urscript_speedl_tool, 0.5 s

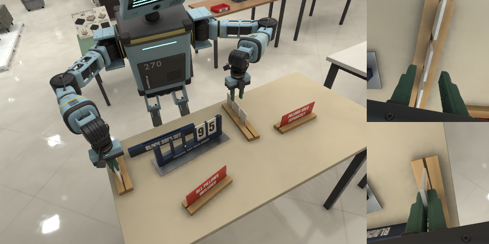R -350 681 516, 0 100 0, -91 0 -42, 4. L 191 679 900, 0 100 -1, 95 0 30, 34. Base. Camera 811, -8 67 74, 99 12 0

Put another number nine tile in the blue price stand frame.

speedl(in_tool([-0.009, -0.102, -0.168, 0.01, 0.03, -0.51]), a=5) # right
rq_move(255) # right
speedl(in_tool([0.000, 0.000, 0.000, 0.00, 0.00, 0.00]), a=5) # left
rq_move(176) # left
set_base([0.000, 0.000, 0.000])
